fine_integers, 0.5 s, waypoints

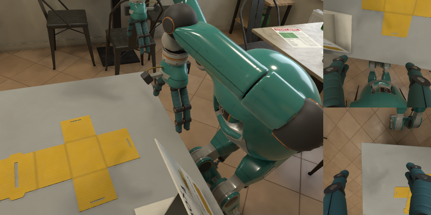R 389 -325 202, 0 0 -100, 0 100 0, 126, tips 0 -75 146, 12 74 147, -12 74 147. L 458 55 201, 0 0 -100, 0 -100 0, 126, tips 0 75 145, 12 -74 147, -12 -74 147. Base. Camera 735 478 639, -39 -65 -66, -89 46 8
38931,-32492,20153,0,31415,2,12610,0,-7487,14559,1151,7362,14675,-1152,7362,14675,45831,5511,20113,31409,4,5,12610,0,7514,14545,1152,-7404,14655,-1152,-7404,14655,0,0,0

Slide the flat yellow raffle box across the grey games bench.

38921,-32497,20154,3,31414,2,12610,0,-7487,14559,1151,7360,14675,-1152,7360,14675,45819,5500,20116,31413,4,3,12610,0,7514,14544,1152,-7404,14655,-1151,-7404,14655,2313,-7270,-14
